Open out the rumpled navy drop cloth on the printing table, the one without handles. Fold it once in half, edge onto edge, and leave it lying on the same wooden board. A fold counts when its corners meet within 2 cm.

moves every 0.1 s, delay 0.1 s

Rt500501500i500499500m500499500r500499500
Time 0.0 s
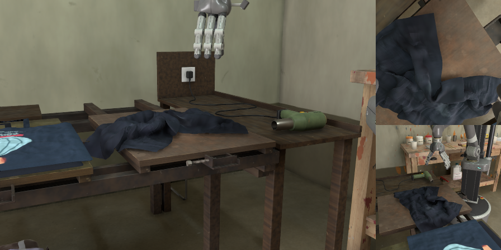C513 R522507549500600500472500404152t500408676i530590678m500590678r470590678e600421492

R501503499500501500500t500509500i500491500m500491500r500491500
R503508498499502500500t500512500i500488500m500488500r500488500
R506517496499504501500t500510499i500489499m500489499r500489499
R509527494498506501500t500508499i500490499m500490499r500490499
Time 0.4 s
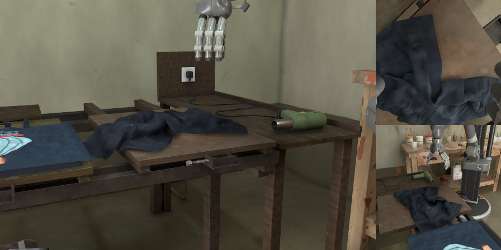C513 R523511548499600499469499405135t500419676i530578678m500578678r470578678e601420491

R512533493497508501500t500507500i500489500m500489500r500489500
R513536493497509502500t500507500i500488500m500488500r500488500
R513537492498509502500t500507500i500495500m500495500r500495500
R513537491498509502500t500508499i500495500m500495500r500495500
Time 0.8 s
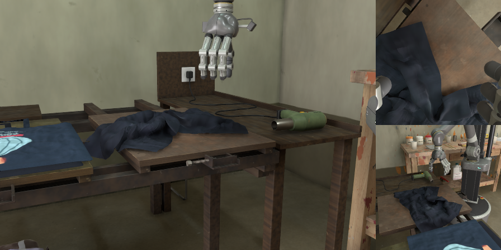C513 R529527545497600495457494410115t500427676i530565678m500565678r470565678e602420492

R513537491497509502500t500508499
R513537492497509502500t500499500i500497500m500497500r500497500
R513537492497508501500t500507501i500493500m500493500r500493500
R513537492497508501500t500501500i500499500m500499500r500499500
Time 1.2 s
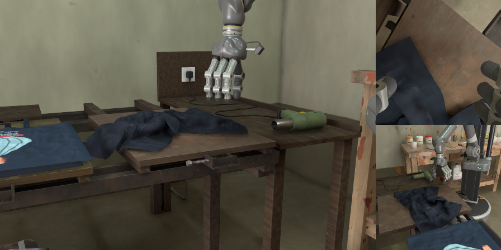C513 R533541541494599492446490416107t500431676i530562678m500562678r470562678e602420493

R511533493498508502500t500510500i500497500m500497500r500497500
R508527495498506502500t500501499i500503500m500503500r500503500
R505521497499504501500
R503518499
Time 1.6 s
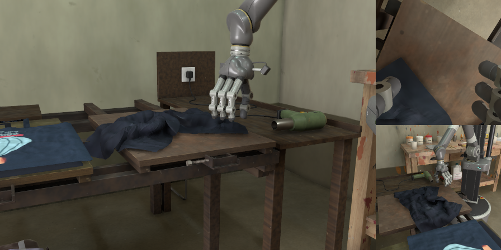C513 R538555539491599489438486423100t500437676i530561678m500561678r470561678e601422496

R502516499
R501516499
R500515500
R500512500
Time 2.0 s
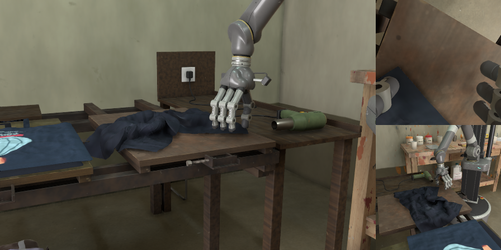C513 R538563538491599489437486424103t500436676i530562678m500562678r470562678e598425499

R500507500
hold
hold
R500500500
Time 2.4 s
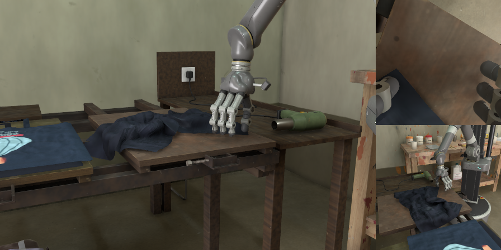C513 R538565538491599489437486423103t500435676i530562678m500562678r470562678e597426501

hold
hold
hold
hold
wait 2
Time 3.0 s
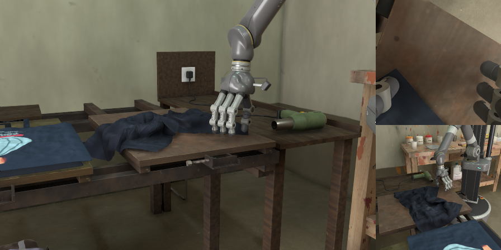C513 R538565538491599489437486423103t500435676i530562678m500562678r470562678e597426501

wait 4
R500501500
R500502500
R500503500
hold
R500501499
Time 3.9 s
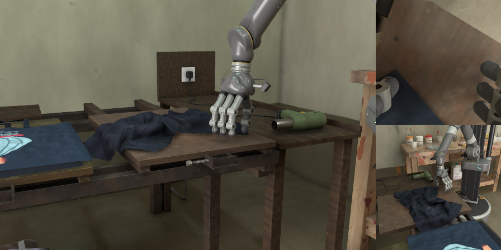C513 R538566538491599489437486423103t500435676i530562678m500562678r470562678e596426501

hold
hold
hold
R502500498
R505501493t500500501
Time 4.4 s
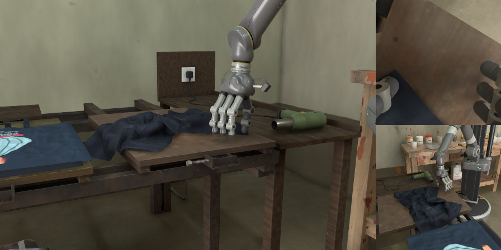C513 R538566538491599489437486423103t500435676i530562678m500562678r470562678e597426501

R509502487
R512503482
R514503479
R515502478
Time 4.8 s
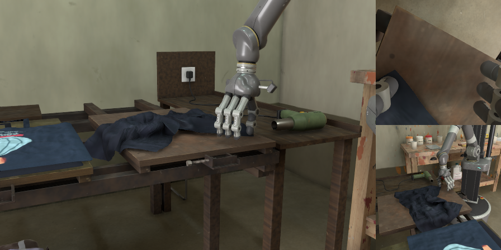C513 R542566532491599490437487423105t500434676i530562678m500562678r470562678e598424498

R514502479
R511502483t500502500
R508502488498500500500
R504502494
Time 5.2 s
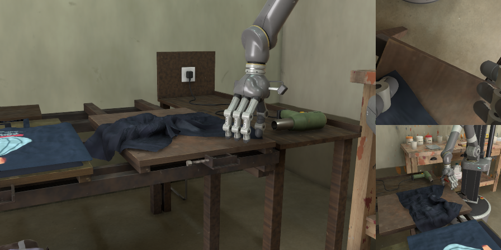C513 R548566524491599491437487423104t500435676i530562678m500562678r470562678e602421494

hold
hold
hold
hold
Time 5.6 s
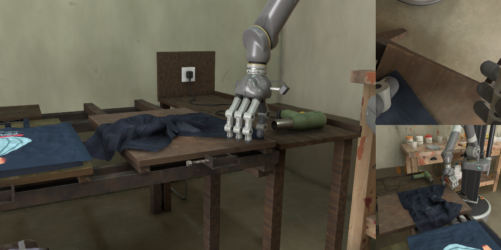C513 R548566524492599490437487423104t500435676i530562678m500562678r470562678e603420493

Rt500502500
hold
hold
hold
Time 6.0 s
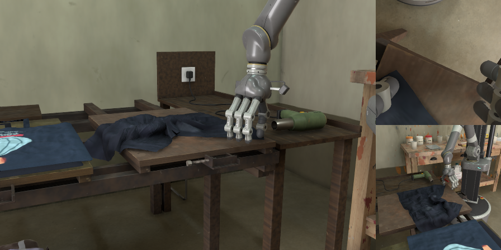C513 R548566524492599490437487423103t500435676i530562678m500562678r470562678e603420493

R499495500500500500500t500503500i500498500m500498500r500498500
R497489499t500511500i500490500m500490500r500490500
R492479497500501500500t500511500i500488500m500488500r500488500
R485473495501502499500t500509500i500488500m500488500r500488500
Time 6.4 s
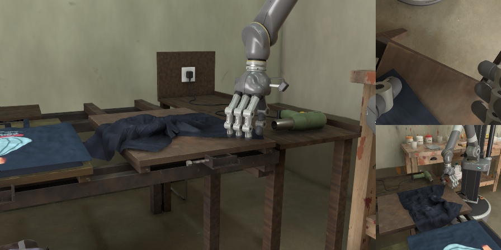C513 R547563523492599490437487423092t500441676i530556678m500556678r470556678e604419492

R471478491501505498500t500506500i500488500m500488500r500488500
R458488488501508498500t500504500i500488500m500488500r500488500
R452495487501509498500t500508500i500488500m500488500r500488500
R452497486502509498500t500511500i500488500m500488500r500488500
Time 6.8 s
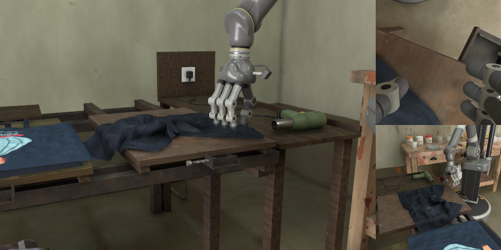C513 R533555519494600493430491429070t500448676i530542678m500542678r470542678e601419487

R453497486502509498500t500512500i500495500m500495500r500495500
R452497486501508498500t500512500i500495500m500495500r500495500
R452497486501508499500t500504500i500499500m500499500r500499500
R453497486502509499500t500502499i500496499m500496499r500496499
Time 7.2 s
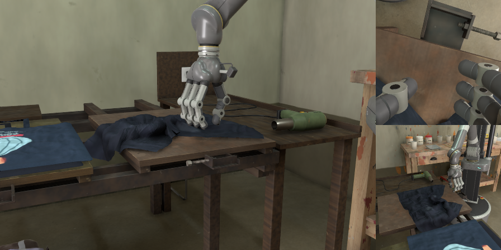C513 R509553512497600496420495440048t500462676i530533678m500533678r470533678e585426485

R453497486502509499500t500504500i500497500m500497500r500497500
R452500487502509499500t500505500
R453507492501509499500
R456514496500508500500i500499500m500499500r500499500
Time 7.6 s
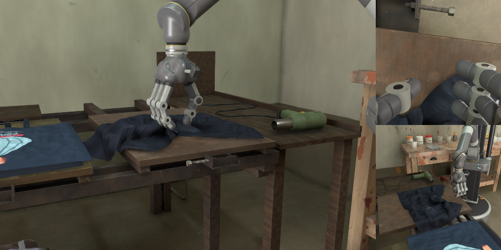C513 R488554507500600499412499453041t500466676i530530678m500530678r470530678e571437482

R465518499500507500500t500507498i500496499m500496499r500496499
R476520501500506501500t500501500i500501500m500501500r500501500
R486519502i500501500m500501500r500501500
R494517502500501502500
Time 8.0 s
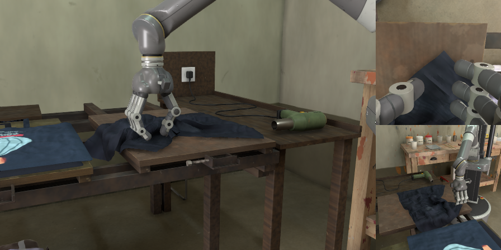C513 R477561507500600498408499460037t500469675i530529678m500529678r470529678e562446482

R498515501500500503500
R500512500
R501507500
hold
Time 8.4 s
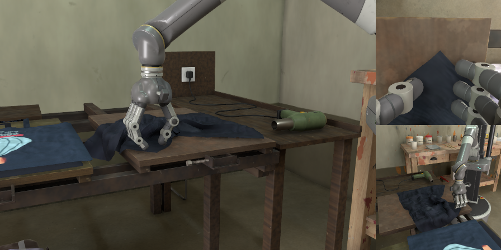C513 R476567507498600498408497460038t500468676i530530678m500530678r470530678e560449483

hold
R500499500
hold
R500501500
R500503500
R500504500
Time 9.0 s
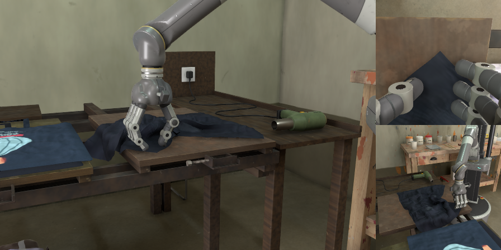C513 R476568507497600498408497460039t500468676i530530678m500530678r470530678e559450483

R500504500
hold
R500504500499500500500
hold
hold
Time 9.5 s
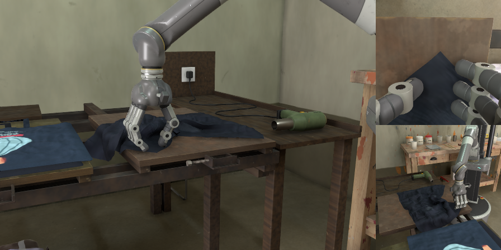C513 R476568507498600498408497460038t500468675i530530678m500530678r470530678e559450483

Rt500504500i500496500m500496500r500496500
hold
Ri500496500m500496500r500496500
Rt500504500i500496500m500496500r500496500
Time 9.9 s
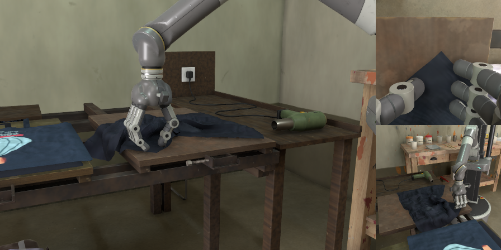C513 R476568507498600498408497460033t500470675i530527678m500527678r470527678e559450483

Ri500496500m500496500r500496500
Rt500503500i500496500m500496500r500496500
Rt500503500i500496500m500496500r500496500
Rt500503500i500496500m500496500r500496500
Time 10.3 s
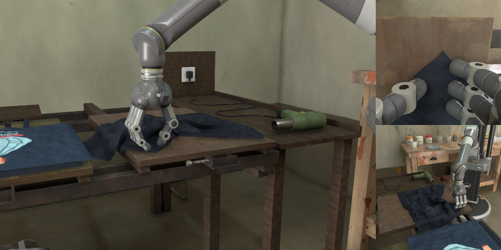C513 R476568507498600498408497460026t500472675i530522678m500522678r470522678e559450483

Rt500503500i500496500m500496500r500496500
Rt500503501i500496500m500496500r500496500
Rt500503501i500496500m500496500r500496500
Rt500503501i500496500m500496500r500496500
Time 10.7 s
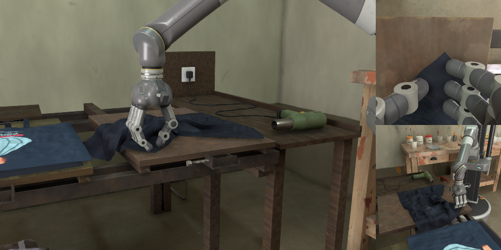C513 R476568507498600498408497460019t500475675i530517678m500517678r470517678e559450483

Rt500504500i500496500m500496500r500496500
Rt500504500i500496500m500496500r500496500
Rt500504500i500496500m500496500r500496500
Rt500504500i500496500m500496500r500496500
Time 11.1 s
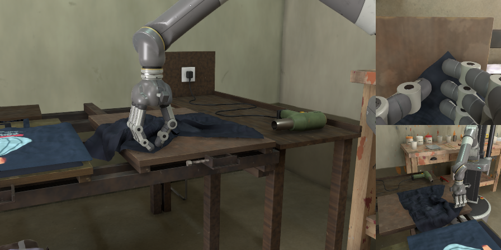C513 R476568507498600498408497460010t500479675i530513678m500513678r470513678e559450483

Ri500496500m500496500r500495500
Rt500503501i500495500m500495500r500495500
Rt500503501i500495500m500495500r500495500
Rt500503501i500495500m500495500r500495500
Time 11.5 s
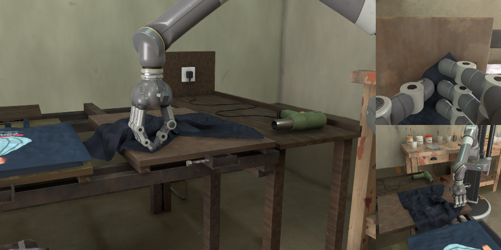C513 R476568507498600498408497460001t500483675i530508678m500508678r470507678e559450483

Rt500504500i500496500m500496500r500496500
Rt500504500
Rt500505500
hold
Rt500505500
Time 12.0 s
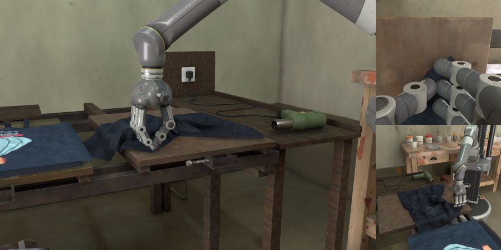C513 R476568507498600498408497460000t500486676i530503678m500506679r470503678e559450484

Rt500506500
hold
Rt500507499
Rt500505499
Rt500507497i500497499m500493497r500497499
Rt500511495i500495498m500490496r500495498
Rt500514493i500494497m500488495r500494497
hold
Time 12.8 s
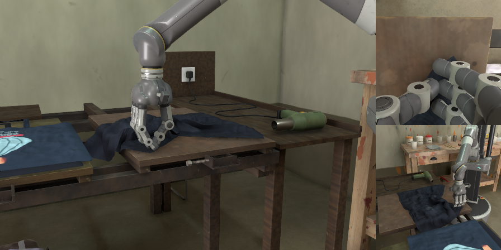C513 R476568507498600498408497460000t500490676i530501677m500508680r470501677e559450483

hold
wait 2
R500504499
R500499500t500509495i500503501m500492496r500503501
R500496499501500499500t500493499i500517503m500508499r500517503
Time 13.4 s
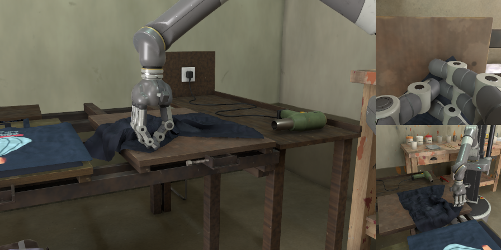C513 R476568507497600498408497460000t500491676i530497675m500509680r470497675e560450484

R499493499501500498500t500475500i500532503m500518499r500532503
R498491500501499498500t500477501i500535502m500523500r500535502
R498492502t500476501m500517500
R497495503501499499500i500514500m500514499r500514500
